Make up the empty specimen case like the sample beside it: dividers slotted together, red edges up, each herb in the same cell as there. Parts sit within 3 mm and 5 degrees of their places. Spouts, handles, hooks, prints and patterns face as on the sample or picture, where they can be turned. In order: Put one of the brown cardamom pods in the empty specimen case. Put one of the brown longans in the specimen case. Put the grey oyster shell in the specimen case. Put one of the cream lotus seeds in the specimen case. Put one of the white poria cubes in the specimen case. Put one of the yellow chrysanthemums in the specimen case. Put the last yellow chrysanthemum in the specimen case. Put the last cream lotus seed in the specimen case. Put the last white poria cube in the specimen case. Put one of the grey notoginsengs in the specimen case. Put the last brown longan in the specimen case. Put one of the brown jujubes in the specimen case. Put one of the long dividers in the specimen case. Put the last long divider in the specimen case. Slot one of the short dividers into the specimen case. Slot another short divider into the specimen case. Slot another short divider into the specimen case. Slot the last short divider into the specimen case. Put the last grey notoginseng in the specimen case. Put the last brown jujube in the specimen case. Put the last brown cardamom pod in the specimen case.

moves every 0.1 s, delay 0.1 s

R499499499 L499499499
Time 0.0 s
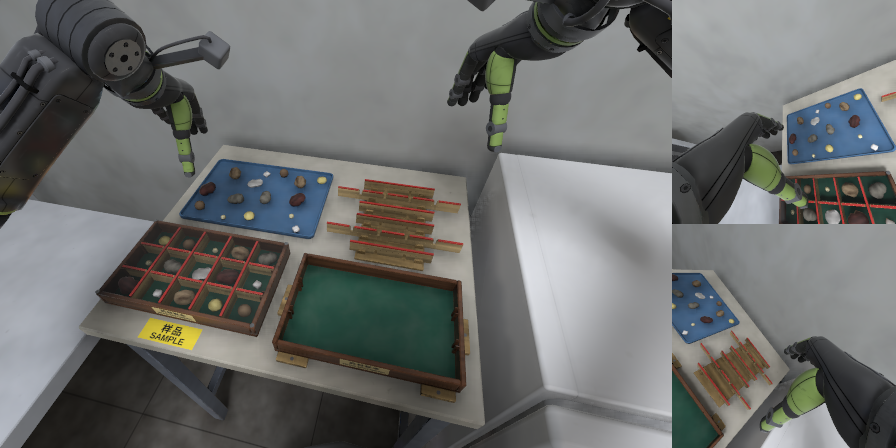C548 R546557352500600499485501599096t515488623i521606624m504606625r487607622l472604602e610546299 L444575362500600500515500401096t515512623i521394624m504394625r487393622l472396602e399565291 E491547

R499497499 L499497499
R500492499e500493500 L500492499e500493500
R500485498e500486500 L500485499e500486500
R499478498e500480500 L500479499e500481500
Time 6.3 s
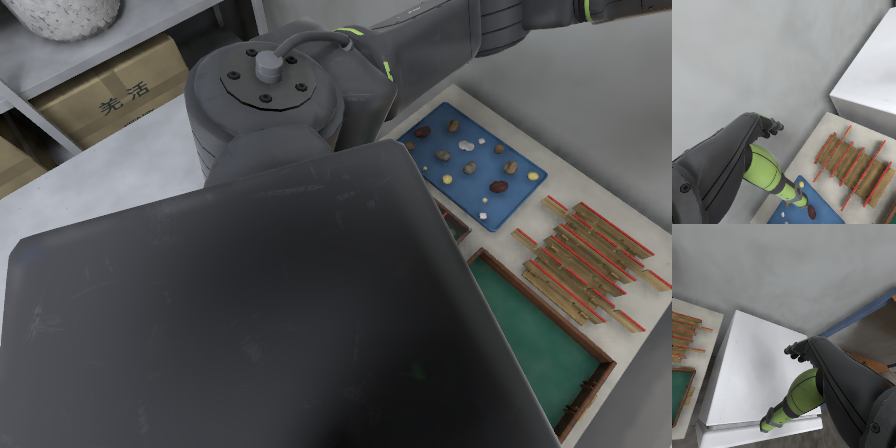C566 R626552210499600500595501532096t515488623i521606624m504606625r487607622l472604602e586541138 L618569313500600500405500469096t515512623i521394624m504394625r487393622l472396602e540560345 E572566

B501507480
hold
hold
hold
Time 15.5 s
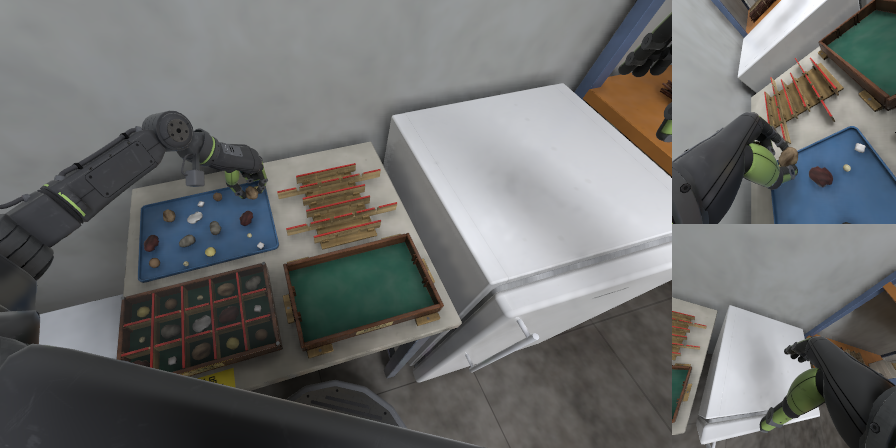C556 R585555330500600499520501598096t515488623i521606624m504606625r487607622l472604602e627544258 L455644369500600500408500460013t515475625i515438625m506456571r490460563l479461557e395587296 E512556

L550498475499497500500
L550499476500497499500
L550499475500497499500
L550499475500497500500
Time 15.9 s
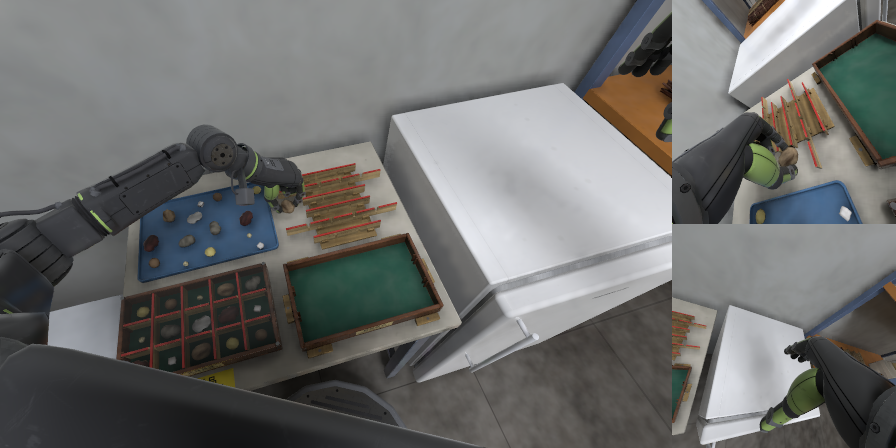C556 R585555330500600499520501598096t515488623i521606624m504606625r487607622l472604602e627544258 L477643358500600500410500457013t515475625i515438625m506456571r490460563l479461557e399591297 E512556

L550499475500497500500
L550499476
L550499475500498500500
L550500475500497500500
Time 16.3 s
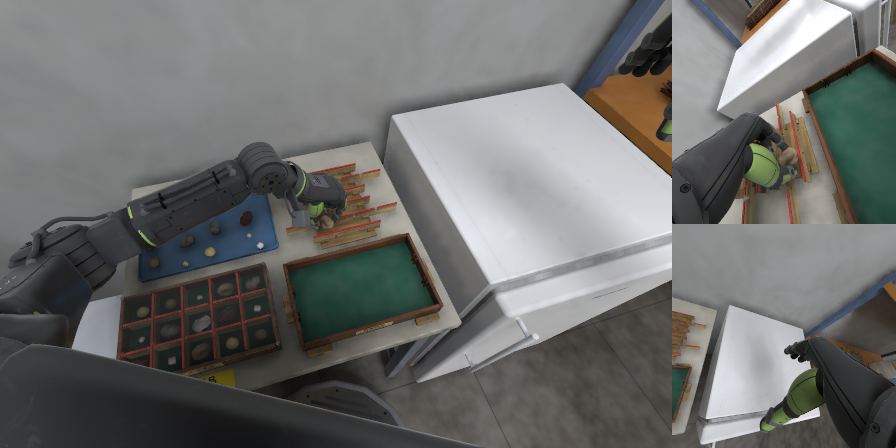C556 R585555330500600499520501598096t515488623i521606624m504606625r487607622l472604602e627544258 L499643348500600500412500453013t515475625i515438625m506456571r490460563l479461557e409598300 E512556

L549504476500497500500e536516505
L546510476500498500500e537516502
L535522482501498500500e529516496
L521532488
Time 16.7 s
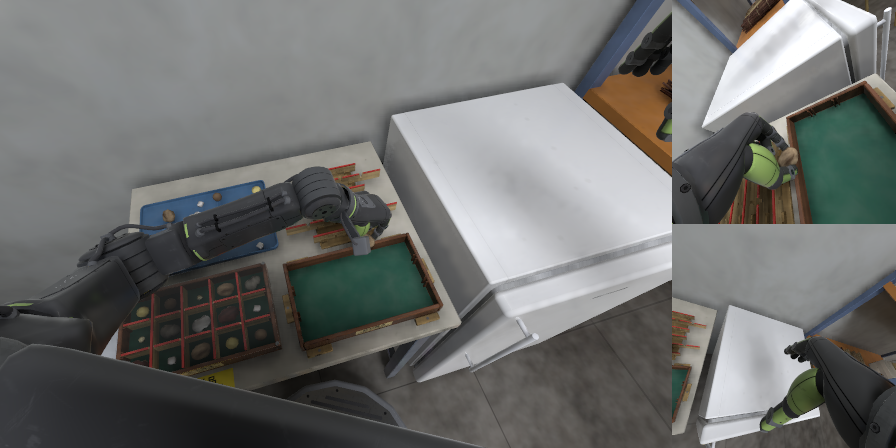C556 R585555330500600499520501598096t515488623i521606624m504606625r487607622l472604602e626544258 L519646338500600500413500450013t515475625i515438625m506456571r490460563l479461557e424605302 E512556

L509530494500499499500
L501519498
L498509500
hold
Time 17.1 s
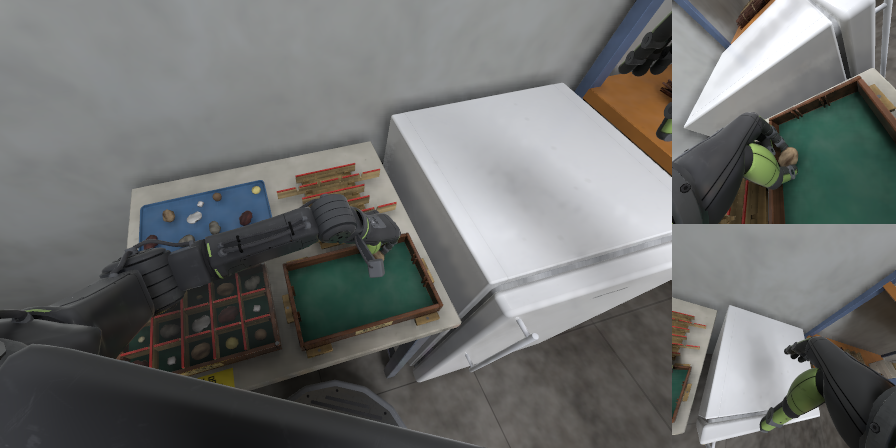C556 R585555330500600499520501598096t515488623i521606624m504606625r487607622l472604602e626544258 L523657336500600500414500449013t515475625i515438625m506456571r490460563l479461557e430610298 E512556

hold
hold
L499498499t500498499i500502500
Lt499500500i500501500
L499497499t500502500i500498500
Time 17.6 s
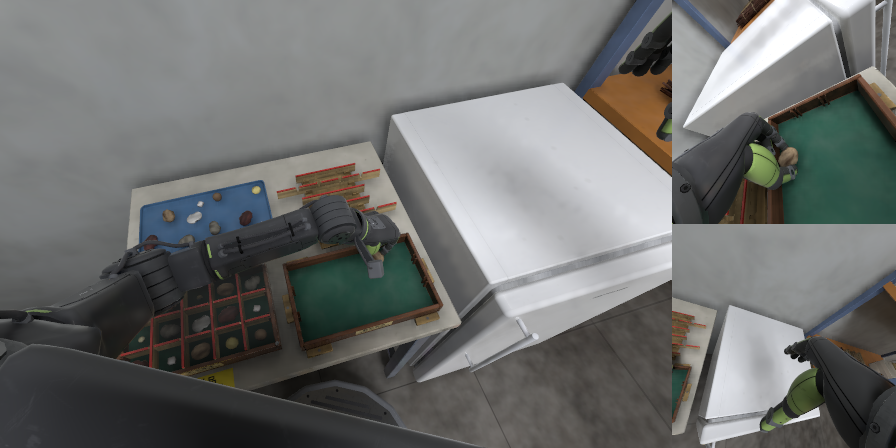C556 R585555330500600499520501598096t515488623i521606624m504606625r487607622l472604602e626544258 L523657336501600500414500449013t515475625i515438626m506456571r490460563l479461557e430610298 E512556

L499496499t500504500i500496500
L499492500
L499488500t501500500i499496500m500500501r500500501l500500501
L499483500t500498500m500500502r500500502
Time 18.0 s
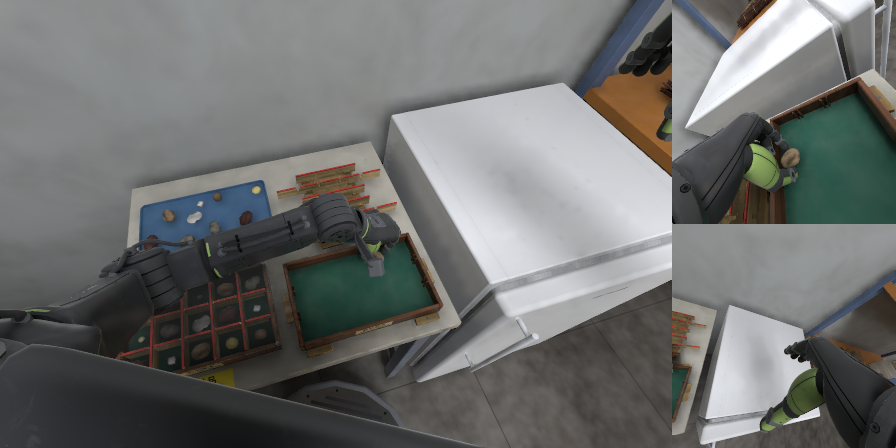C556 R585555330500600499520501598096t515488623i521606624m504606625r487607622l472604602e626544258 L523655336501600500414501449019t515479625i515434626m506456571r490460563l479461557e429610298 E512556

L499481499t500497500i500498500l500500502
L499487499r500500502
Lm500501501
hold
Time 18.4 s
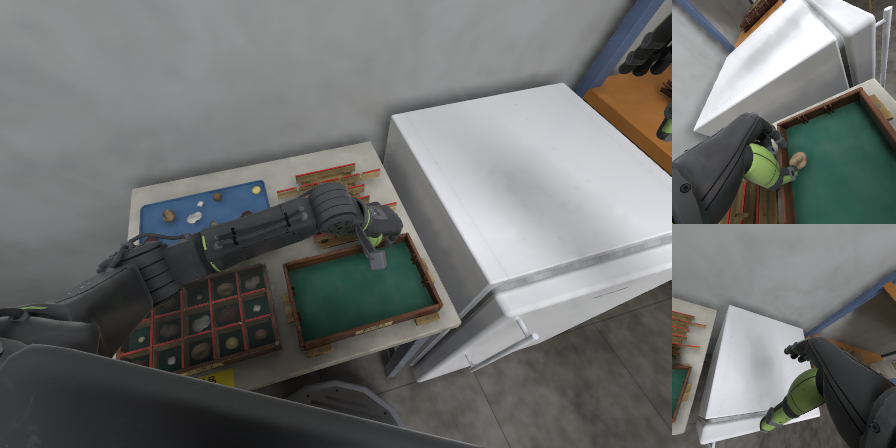C556 R585555330500600499520501598096t515488623i521606624m504606625r487607622l472604602e626544258 L523649336501600500414501449017t515476625i515432626m506456573r490460566l478461559e429608300 E512556

Lm500500501
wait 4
L498499499
hold
hold
hold
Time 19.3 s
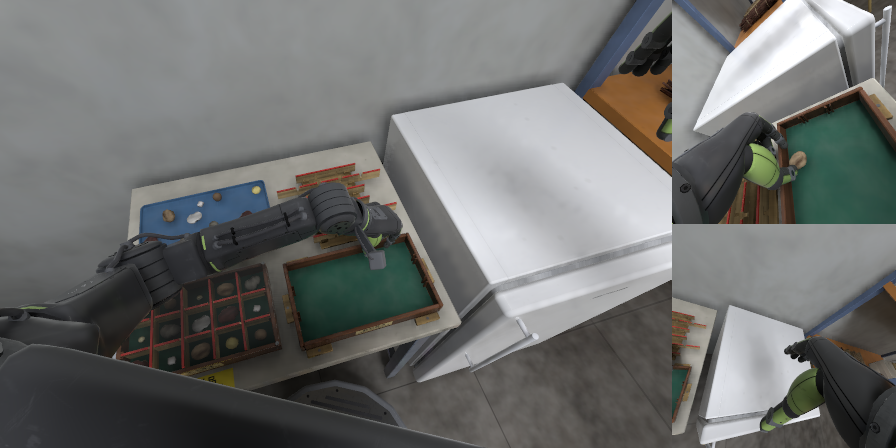C556 R585555330500600499520501598096t515488623i521606624m504606625r487607622l472604602e626544258 L523650336501600500414501449017t515476625i515432626m506456574r490460566l478461559e429608300 E512556

L486499505500499500500t500508500i500491500
L472498511
L460497517500498500500
L453497520500497500500
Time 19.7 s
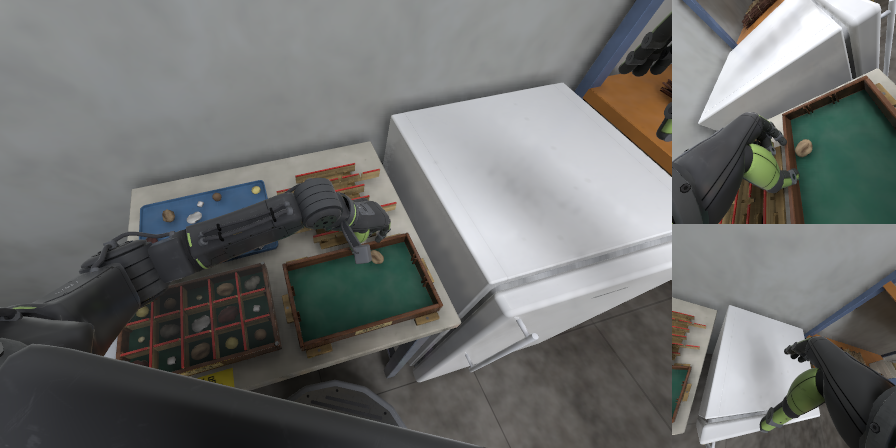C556 R585555330500600499520501598096t515488623i521606624m504606625r487607622l472604602e626544258 L515649339500600500415500448027t515482625i515424626m506456574r490460566l478461559e424607300 E512556

L450498521500497500500
L451498520500498500500
L450498521500498500500
L450499521500497500500
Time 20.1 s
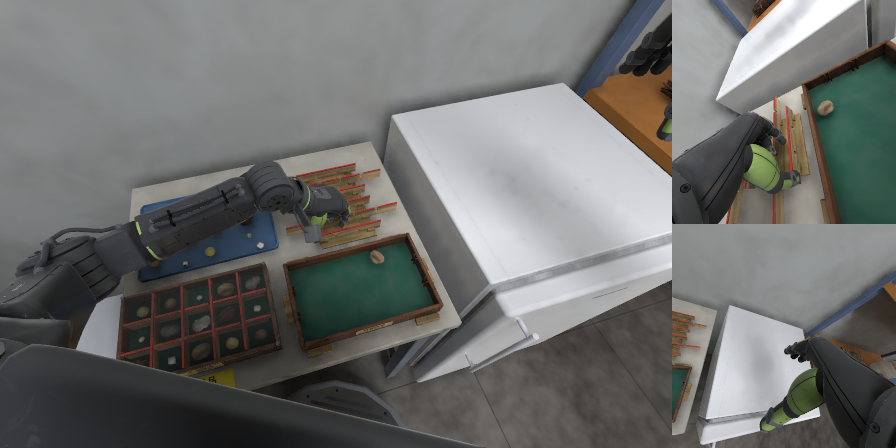C556 R585555330500600499520501598096t515488623i521606624m504606625r487607622l472604602e627544258 L494649349500600500417500444029t515483625i515423626m506456574r490460566l478461559e410601297 E512556

L451499521500497500500
L451500521500497500500
L451500521500498500500
L450501521500498500500
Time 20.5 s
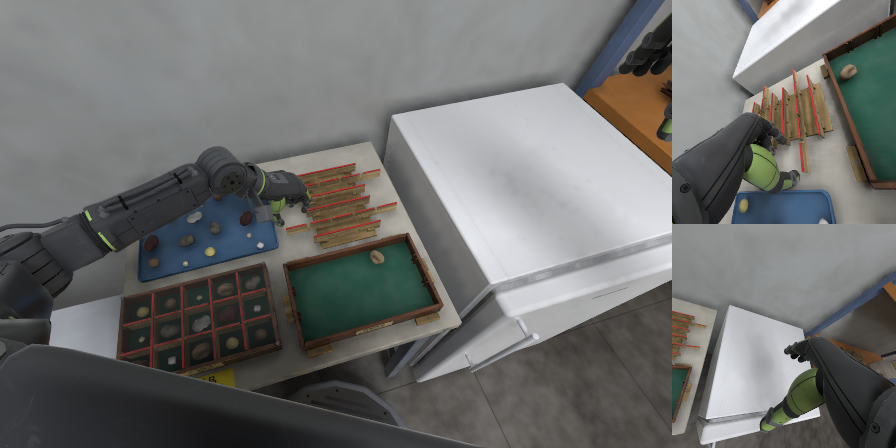C556 R585555330500600499520501598096t515488623i521606624m504606625r487607622l472604602e627544258 L473649358500600500419500441029t515483625i515423626m506456574r490460566l478461559e398594294 E512556

L451501521500497500500
L451502520500497500500
L451502520500497500500
L451502520
